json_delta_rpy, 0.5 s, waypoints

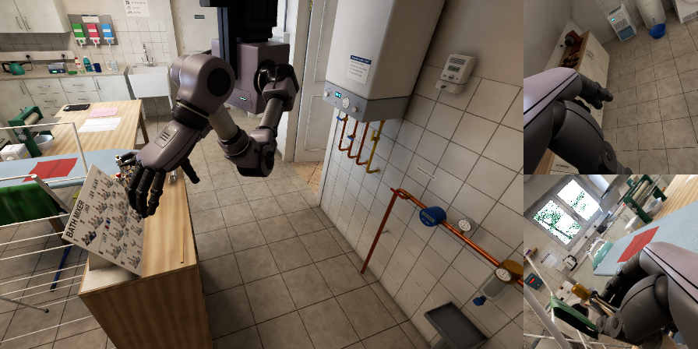R 488 -431 152, 99 9 -10, 9 -100 -3, 16, tips 13 30 125, 22 61 125, 5 62 125, -12 43 56, -28 40 50. L 592 425 530, 0 0 -100, -100 0 0, 96, tips 15 12 123, 26 -105 124, 5 -106 125, -16 -106 122, -40 -102 103. Base. Camera 732 817 831, -59 -58 -57, -72 70 3

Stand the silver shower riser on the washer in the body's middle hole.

{"right": {"position": {"x": -0.5, "y": -10.6, "z": 74.9}, "rotation": {"roll": 7.2, "pitch": -5.1, "yaw": -3.1}, "grip": 0.29, "thumb": {"thumb_x": 1.8, "thumb_y": -4.5, "thumb_z": -0.6}, "index": {"index_x": 1.0, "index_y": 6.0, "index_z": 0.0}, "middle": {"middle_x": 0.0, "middle_y": 6.0, "middle_z": 0.0}, "ring": {"ring_x": 0.1, "ring_y": -1.9, "ring_z": 8.5}, "little": {"little_x": 0.2, "little_y": -1.9, "little_z": 7.3}}, "left": {"position": {"x": -0.1, "y": -0.4, "z": -0.4}, "thumb": {"thumb_x": 0.0, "thumb_y": -0.1, "thumb_z": 0.0}}, "base": {"forward": -0.1, "left": 0.1, "turn_left": 0.0}}
